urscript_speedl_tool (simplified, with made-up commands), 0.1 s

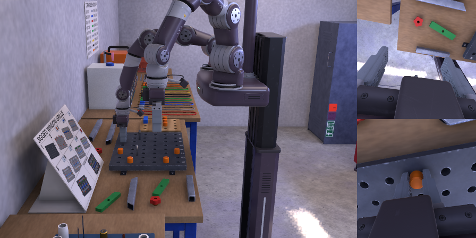R -252 642 1776, 0 100 0, -4 0 100, 23. L -64 391 1236, 0 100 0, -4 0 100, 94. Base. Camera 692, 0 29 96, 100 -2 0

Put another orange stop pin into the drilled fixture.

right: speedl(in_tool([0.000, 0.000, 0.000, -0.02, -0.02, 0.00]), a=5)
right: rq_move(163)
left: speedl(in_tool([0.000, 0.000, 0.000, 0.00, 0.00, 0.00]), a=5)
left: rq_move(0)
set_base([0.000, 0.000, 0.00])
